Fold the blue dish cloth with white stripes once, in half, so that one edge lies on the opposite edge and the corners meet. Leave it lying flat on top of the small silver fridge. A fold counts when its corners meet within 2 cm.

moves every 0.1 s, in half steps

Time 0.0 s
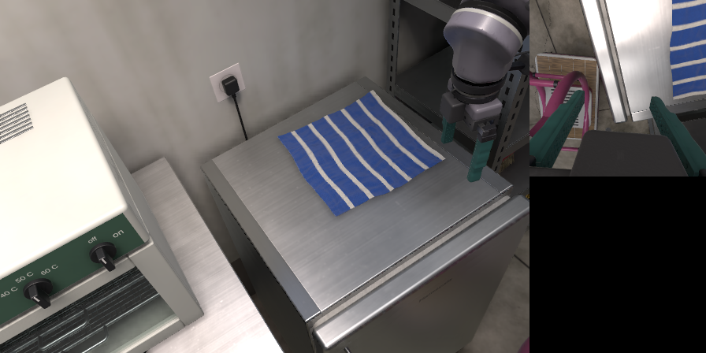C549 R563654376500600500479500598080e622523336

R501498499500500500497
R492504506500506500500
R477516519500514500491
R460530532500524500500
R448538539500530500487
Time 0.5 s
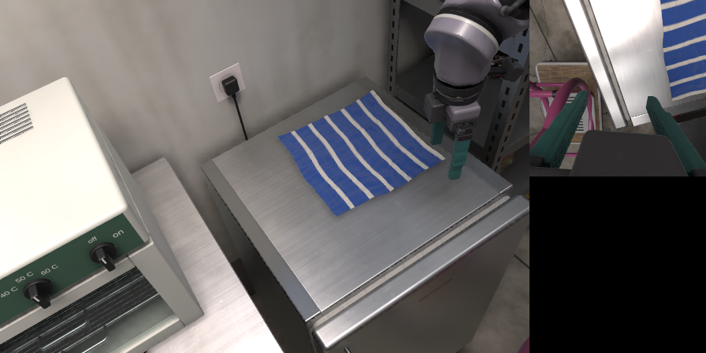C549 R557659380500600500491500600066e616526340

R440542545501534501500
R436546550501536501494
R434548551500538500500
R434546551500538500494
R434546551501538501500
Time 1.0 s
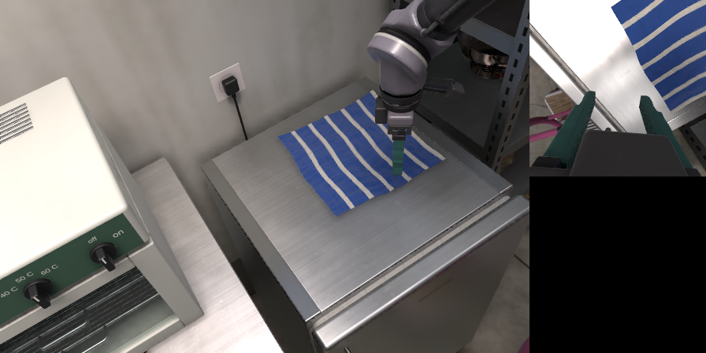C549 R540671394501600499524500597054e596537351

R434546551501536501495
R434546551501536501500
R436546553501538501494
R437546551501538501500
R434546551501538501494
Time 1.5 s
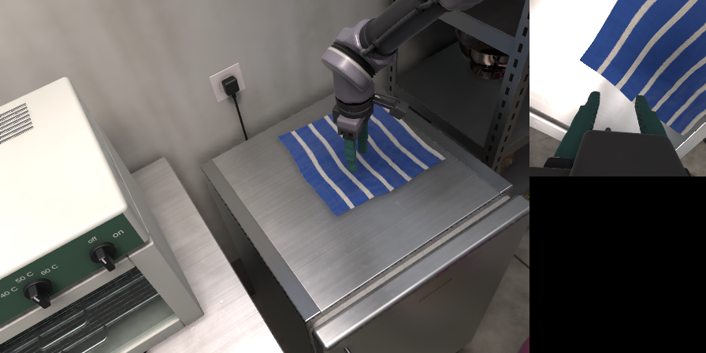C549 R523684408501600500555500584037e578553359

R434546551501538501500
R434546551501536501487
R436546553501536501500
R434546551500538503500
R439544550500536503500
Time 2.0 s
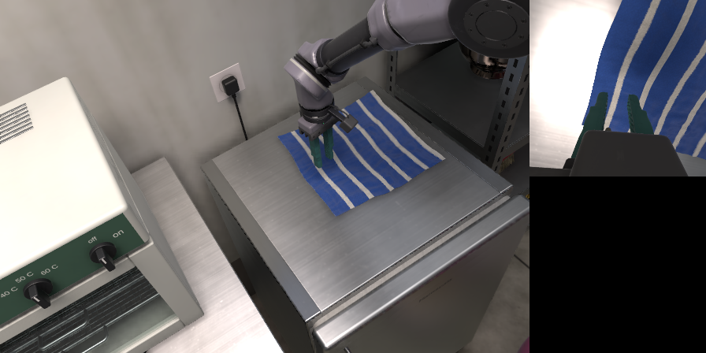C549 R506696421500600500579500561024e564574365

R441542547501534501500
R449536541501530501500
R459528530501524501500
R475516521501516501500
hold
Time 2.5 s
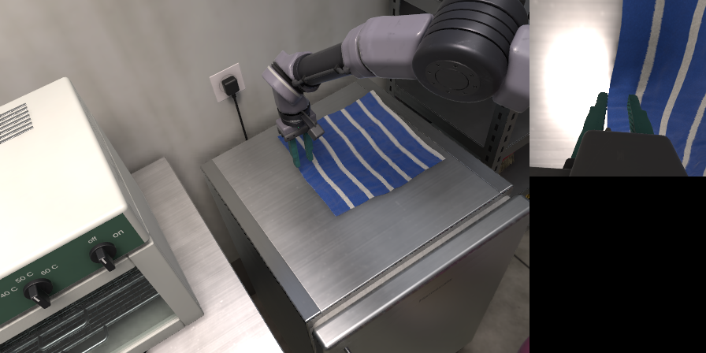C549 R495705429500600500590500543024e556593370

hold
hold
R501496499
hold
R501500499
R501512493
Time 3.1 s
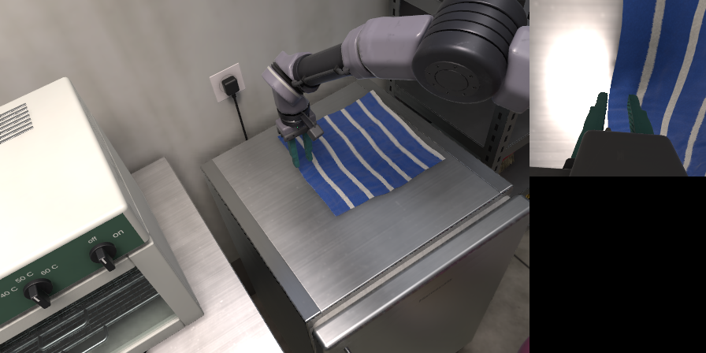C549 R495705429500600500590500543024e556593370

R499524486
R499528486
R501524493
R503522497
R503518497
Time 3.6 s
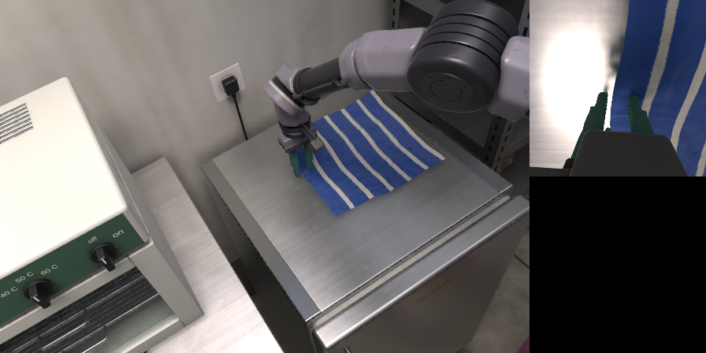C549 R494712427500600500590500543024e555597370

R501514499
R501508499
hold
R504506498499500501490
R507506501
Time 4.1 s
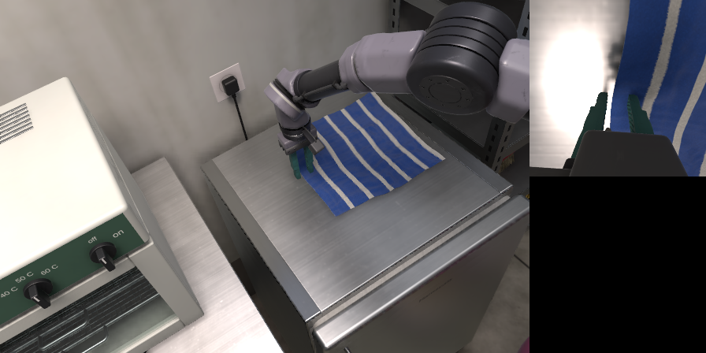C549 R494713428500600500590500543024e555598370

R511506502500500500476
R514506502
R513506501
R513506501
hold
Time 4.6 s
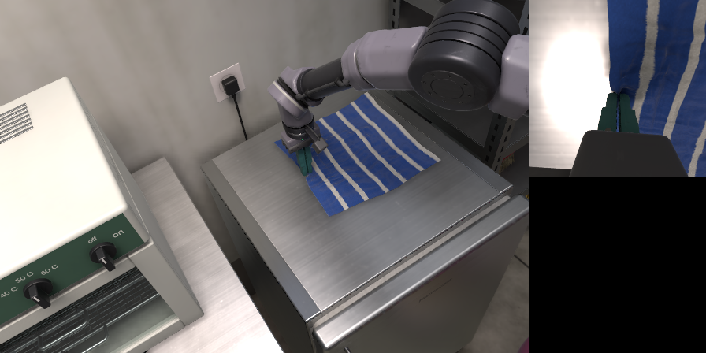C549 R496713428500600501590500543002e555597371

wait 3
R506504500
R506486500496500504500
R504466498493500510500
R503446500490500520500
R503440497486500528500
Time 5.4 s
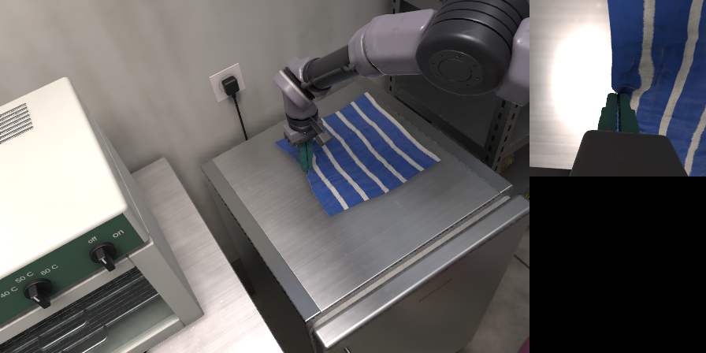C549 R496708428493600496590508543002e559591374

R509444502484500532500
R513460504484500532500
R527492511486500530500
R545518519486500530500
R558530526486500530500
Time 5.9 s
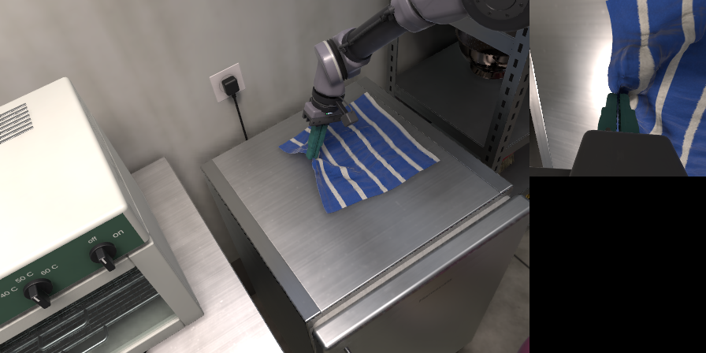C549 R501703431467593484584537540002e576581389

R565524530487500529500
R571510532492500517500
R577498535
R578494533503500494500
R581496536505500488500
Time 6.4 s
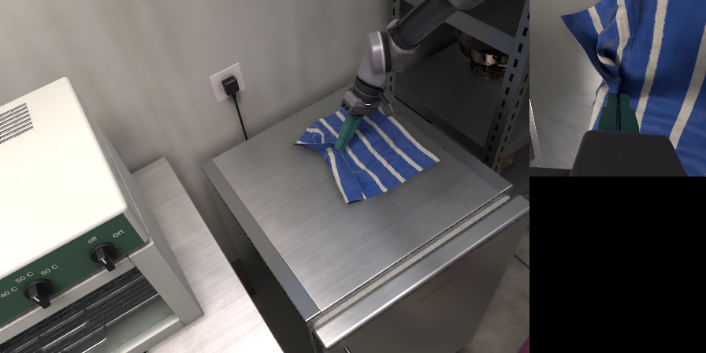C549 R519706439456587479579549538002e594580403

R581498536506500484500
R584500539509500481500
R584500536510500480500
R581502536510500480500
R577506535509500478500
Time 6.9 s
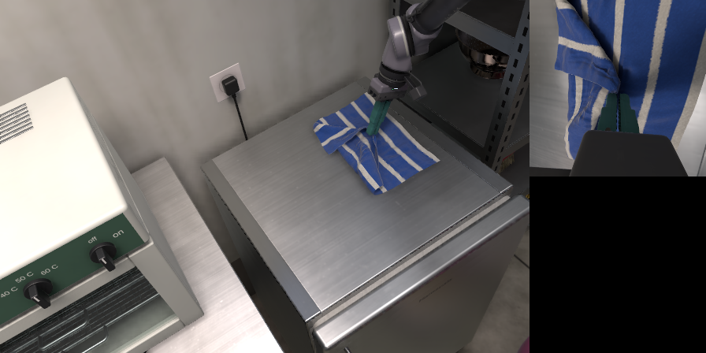C549 R540707449470594486585533540002e596576401

R569512531509500478500
R558512526509500481500
R545512519508500485500
R526506510505500491500
hold
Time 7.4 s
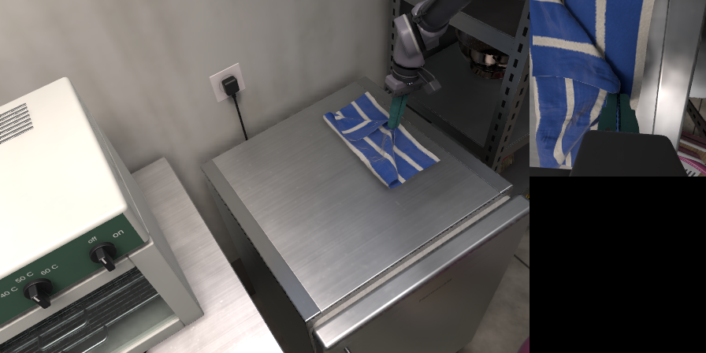C549 R553710455484598492589518542002e593577400

hold
R501496499
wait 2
R503496497
R503494497
hold
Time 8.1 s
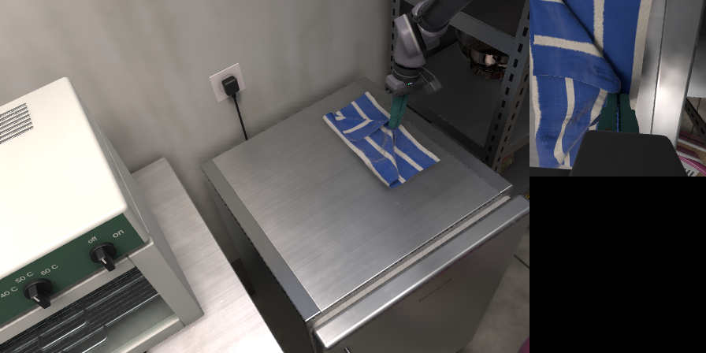C549 R553710455484598493589518542002e593576400

hold
hold
R510500501
R517502505
R520504508
R517502508500500500515
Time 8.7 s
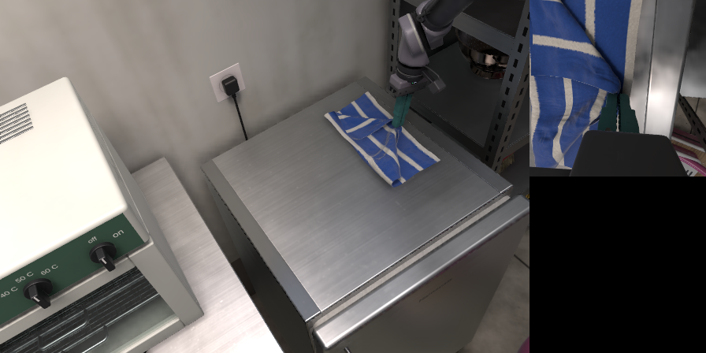C549 R556711457484598492589518542002e594576401

R513500504
hold
hold
hold
hold
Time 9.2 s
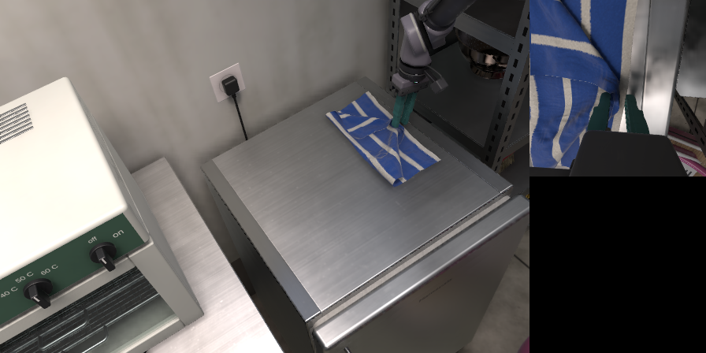C549 R557711457484598492589517542017e595577401

R501494499500502500506
R501478499500508497500
R501458496501518493504
R498444485502526491500
R493444469504532490500
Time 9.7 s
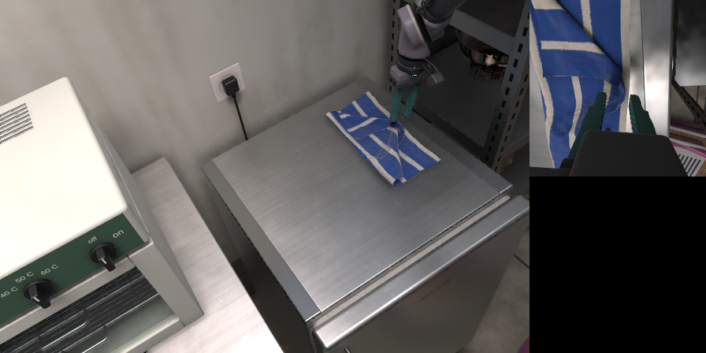C549 R557703455488599495595513529027e592572396

R488458448502536489500
R480478433501538487500
R481498429501536487500
R481508434502532489500
R488516445502528491500
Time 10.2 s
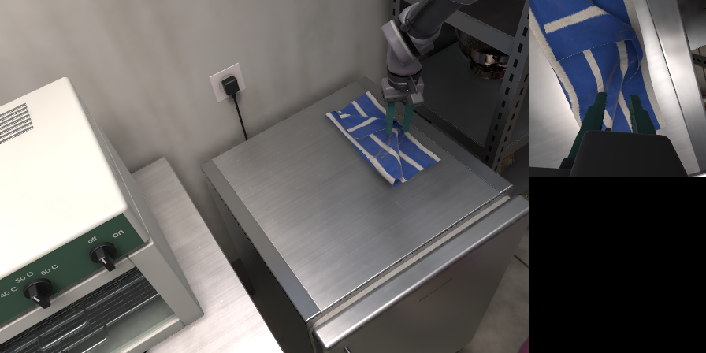C549 R552700439497600499600503499027e580566379

R490518458501522493500
R497512476501512496500
R498502490
hold
R501496499500500500500
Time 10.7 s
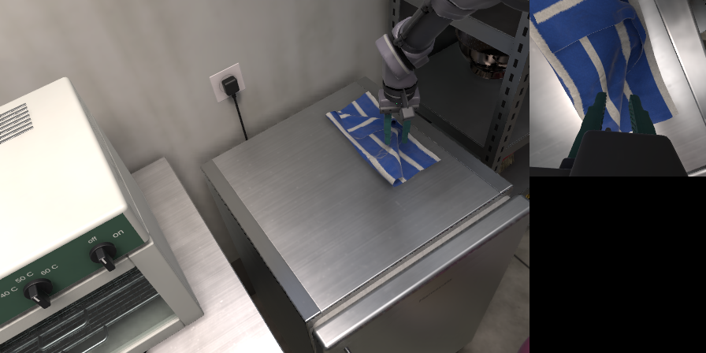C549 R550703435500600500600500491027e575567374

R503500500
R506512505
R509524511
R509528511
R507524507
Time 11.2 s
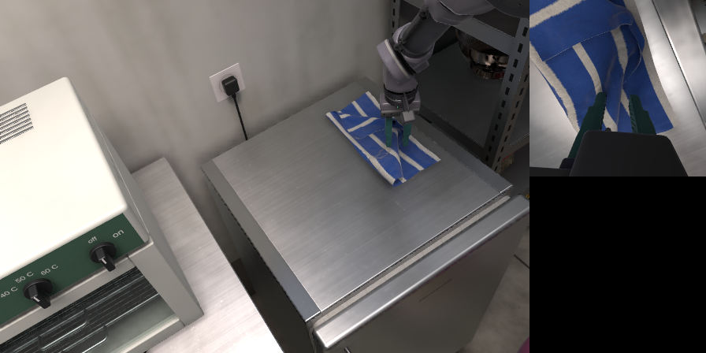C549 R552708437500600500600500491027e574570377

R504520504
R504518501
R501514499
R501510499
hold
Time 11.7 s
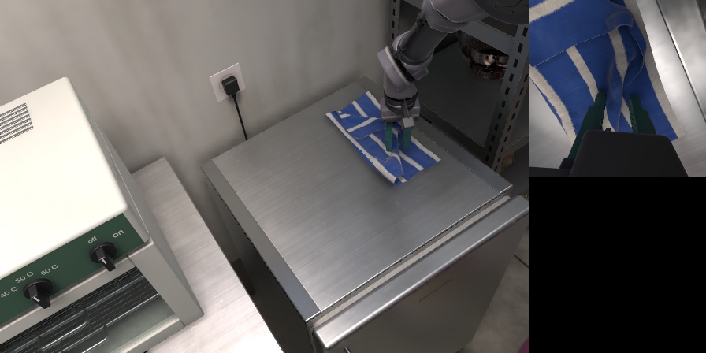C549 R552712438500600500600500491027e573573379

R501500499500500500487
R496496499
R490498499500500500473
R489498501
R489498501
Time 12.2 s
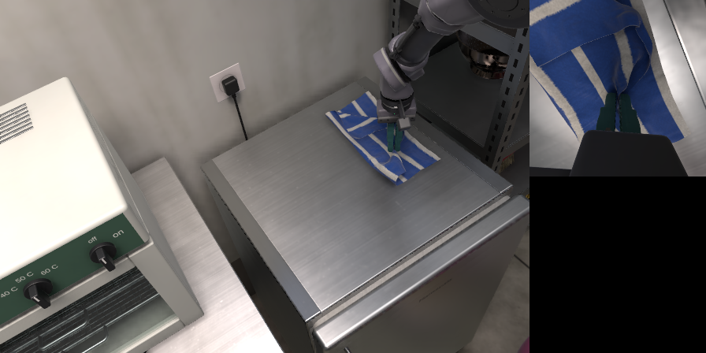C549 R550712438500600500600500491002e572574379

hold
hold
hold
R500480494500496500500
R498460493500494500500
R497440492500492500500
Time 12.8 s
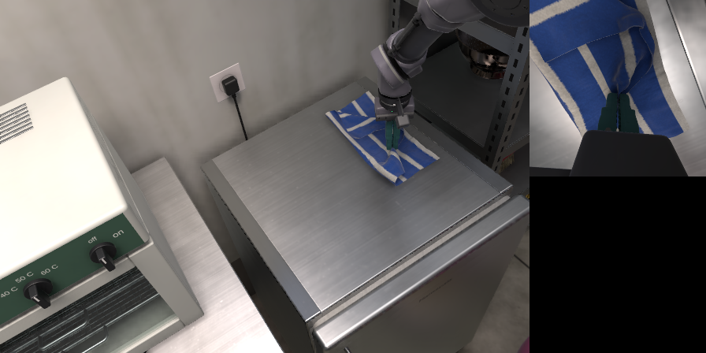C549 R549709438500600500600500493002e573572377

R495432490500490500500
R491428489500486500500
R490430491500484500500
R488438492500488500500
R493450493500490500500
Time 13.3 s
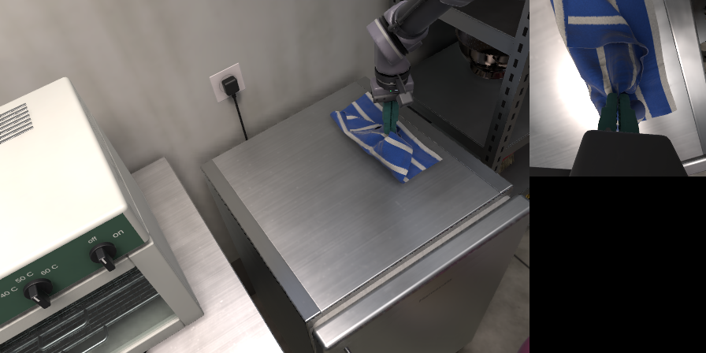C549 R546692436500600500600500504002e577562371

R497470494
hold
hold
R501498499
hold
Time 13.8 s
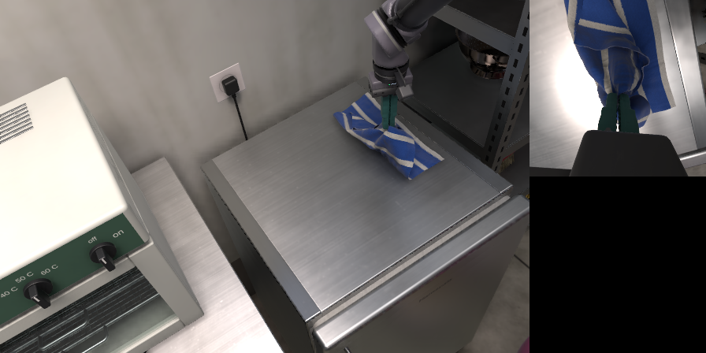C549 R545689435500600500600500507002e577560370

hold
hold
hold
hold
hold
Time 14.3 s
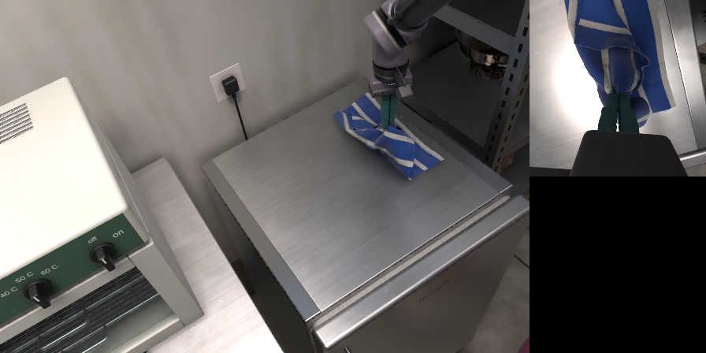C549 R545689435500600500600500506002e577560370

hold
hold
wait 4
R496496496499500489500
R488496495502500477500
R480496492501498469500
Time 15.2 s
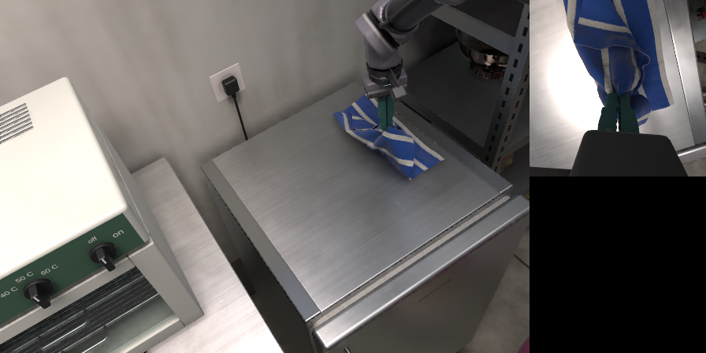C549 R544689435507600500600493507002e573563367

R481494494501500463500
R480492492501500460500
R478494491501500460500
R478500491501500460500
R477508493501500460500
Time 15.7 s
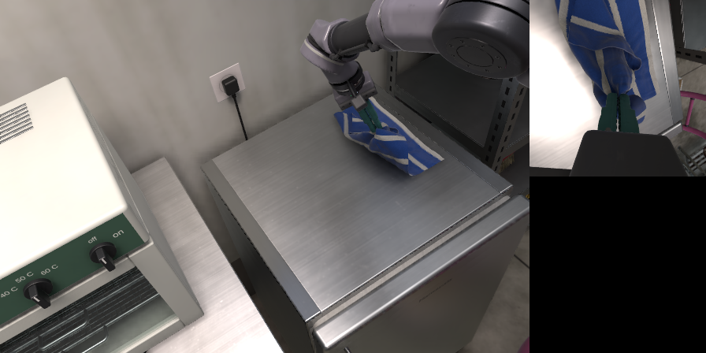C549 R538688433540592501591460506002e558580362

R476512491502500462500
R477510493503500464500
R478510491501500469500
R484506494502500474500
R493502496501500484500
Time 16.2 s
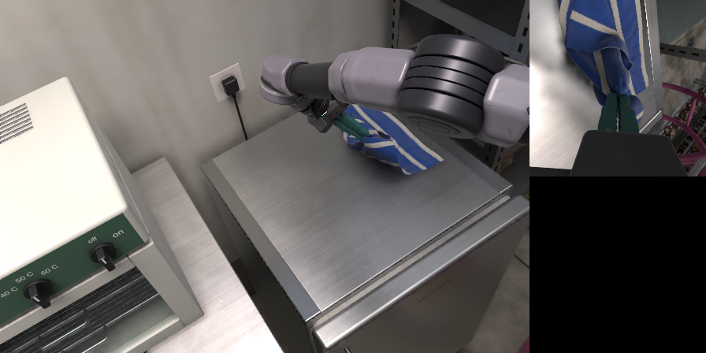C549 R532692432565576502576435506002e549604363

hold
hold
hold
hold
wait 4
R491506495501500501500
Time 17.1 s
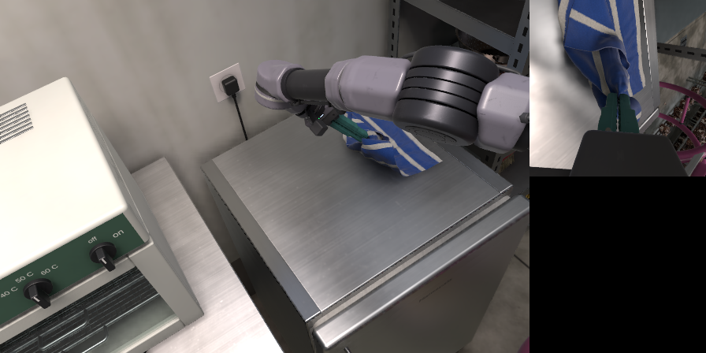C549 R531692431567574502574433506002e549606363

R478516491502498504500
R468528487503498508500
R468534487503498511500
R473542489503500514500
R480546490503500514500
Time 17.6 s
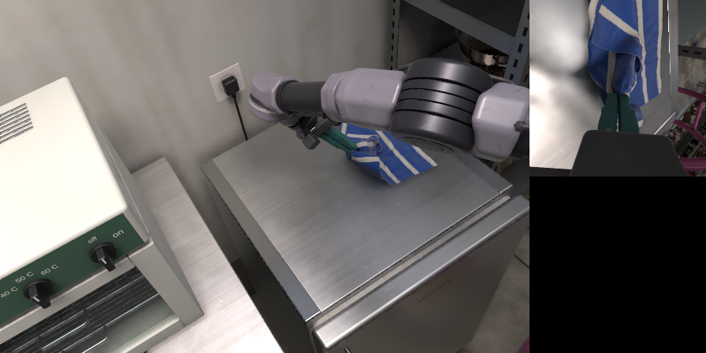C549 R524700429561579505579438505002e548611362

R485542492502500513500
R488532492501498511500
R494516495
hold
hold
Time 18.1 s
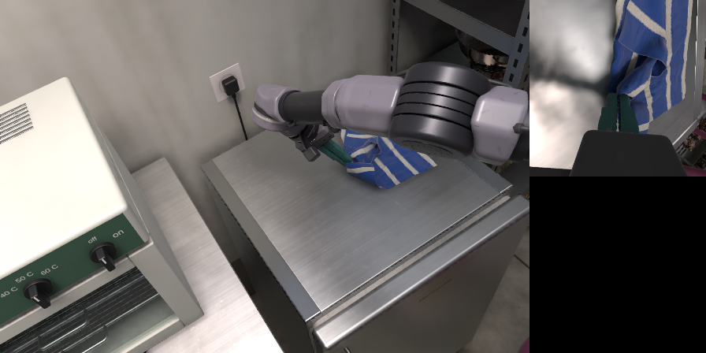C549 R521707428556583506583444505002e547611362

R503496500
hold
hold
hold
R503496500
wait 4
R498502496500500503500
R495506493
R492508490499500504500
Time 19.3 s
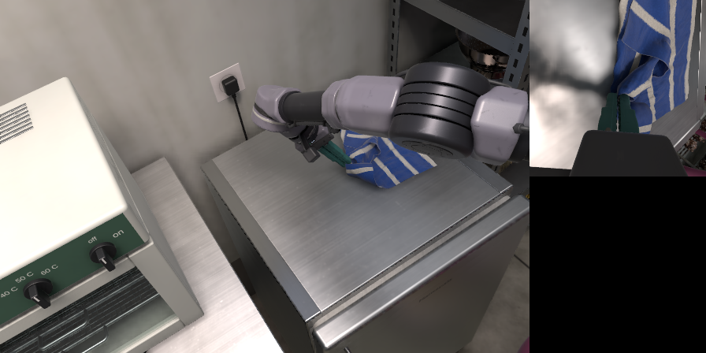C549 R520708427555584506583445505002e547611362

R492508490500500506517
hold
hold
hold
hold
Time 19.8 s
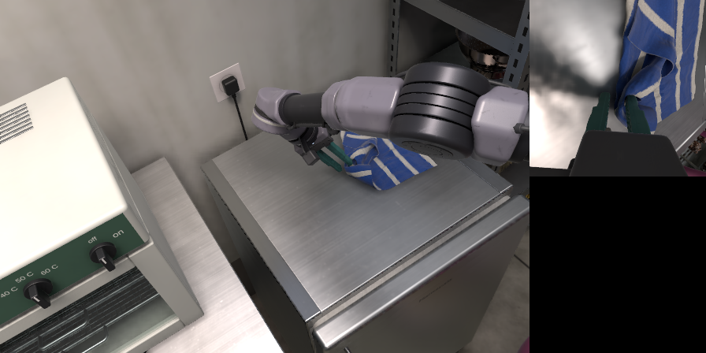C549 R519709427553585506585447505019e547611361

hold
R501494499499500501503
R496482499499504507500
R491468498501508514505
R487452496501510523500
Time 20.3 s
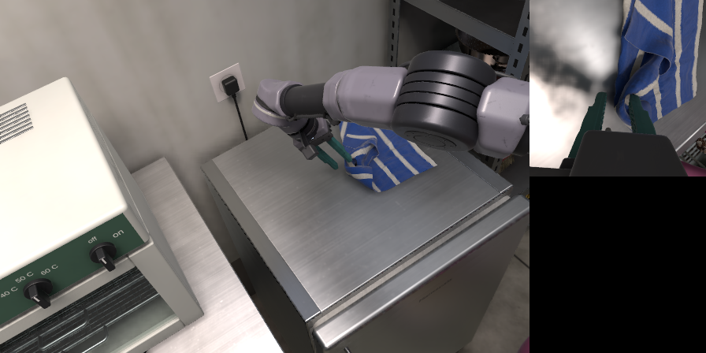C549 R518706426547588504588453502027e548607361

R490448496501512528500
R511452502501512531500
R536462508500512533500
R550470510500514533500
R553480510500514533500
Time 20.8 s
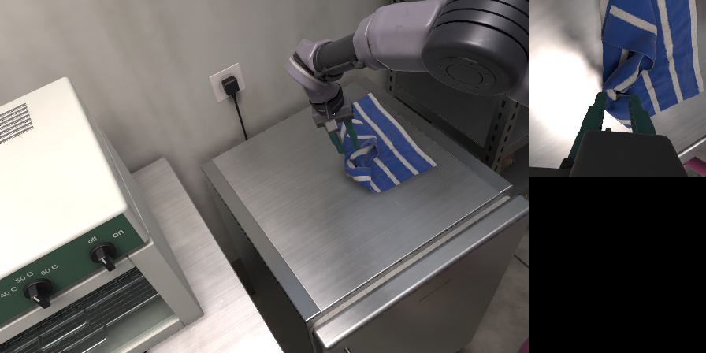C549 R524696428521598500597479491027e556583361

R551496509501514531500
R549510512501512528500
R540514509501510523500
R531512507501508517500
R517504502501504511500
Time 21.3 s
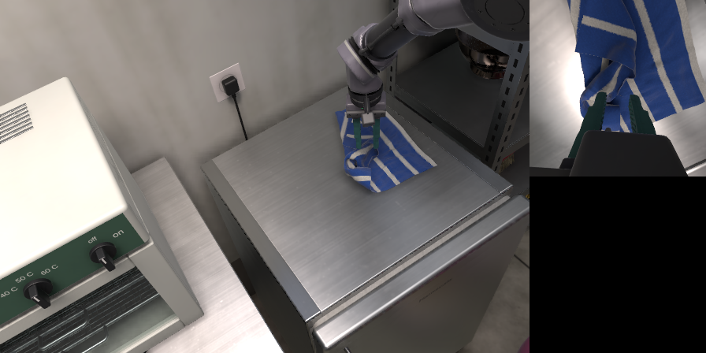C549 R534699430501600500598499482027e567570367

R508500500
hold
hold
R506502497500490500500
R510506495500482500500
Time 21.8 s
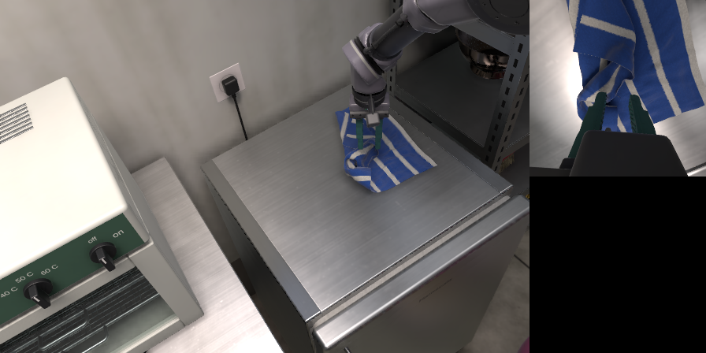C549 R534700430500600500599500487027e569569368

R514510494500474500500
R515510492500468500500
R518512489500464500500
R519514491500462500500
R518514489500462500500
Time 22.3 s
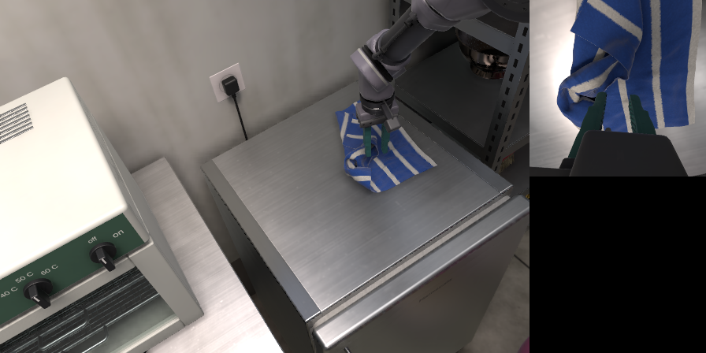C549 R538704429500600500599500516027e572568372

R517514491500462500500
R517512491500468500500
R512512492500474500500
R507512495500476500500
R500516494500478500500
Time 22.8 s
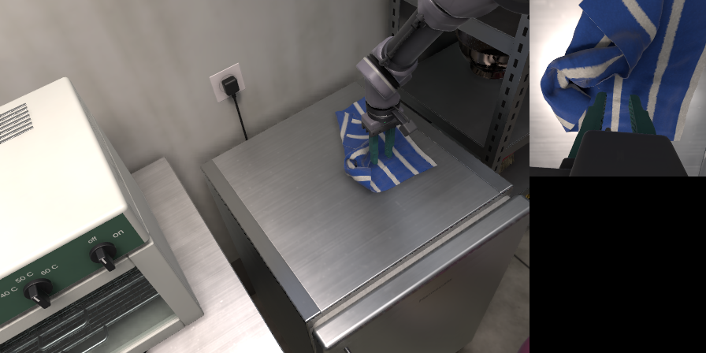C549 R541708427500600500591500542027e574568375

R497516494500482500500
R494514495500486500500
R488508492500490500500
R480506487
R475504483
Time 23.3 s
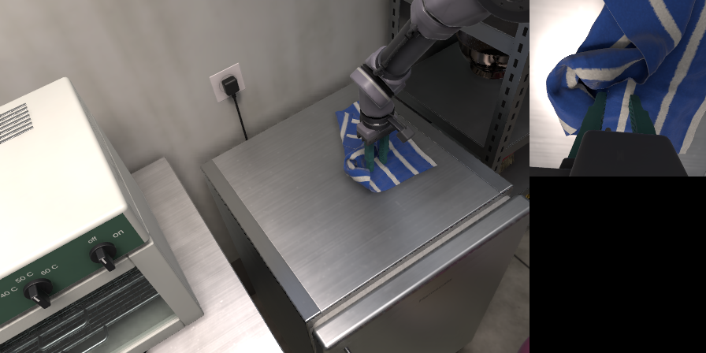C549 R537711425500600500587500550027e573571376

R478502485
R488500489
hold
hold
hold
R495496493
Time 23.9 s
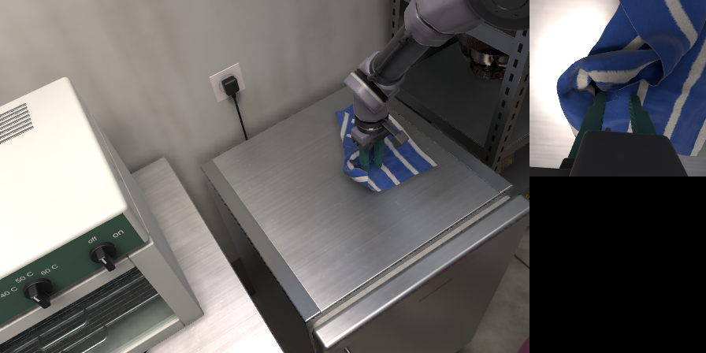C549 R535712423500600500587500550027e571572375

R492498488
R494502489
R500508497
hold
R501500499500500500490
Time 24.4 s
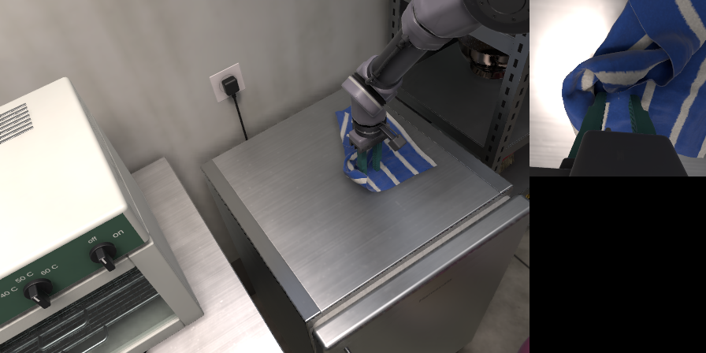C549 R533713422500600500587500550027e570573374

R497500494500500500490
R493500493500500500490
R490500491
R491500492500500500492
R493500493501500501492
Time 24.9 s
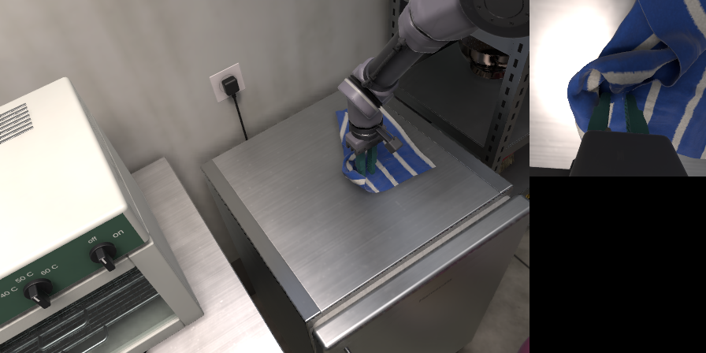C549 R531713421500600500587500550013e569573373

R498500496500500500492
R503500497500500500495
hold
hold
hold
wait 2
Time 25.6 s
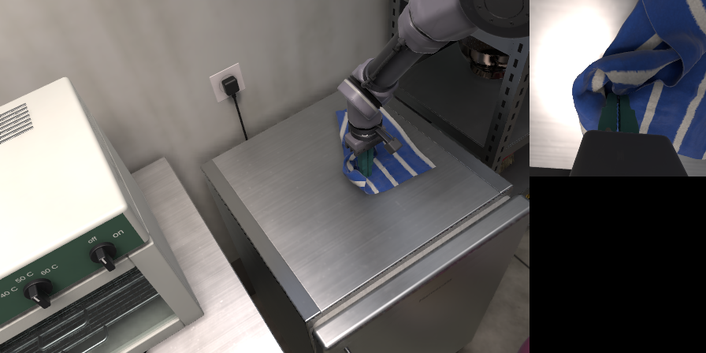C549 R531713420500600500587500550002e569573373

R511486499500502500500
R521472498500506500500
R537464498500514500500
R549468496500520500500
R559470500500526500500
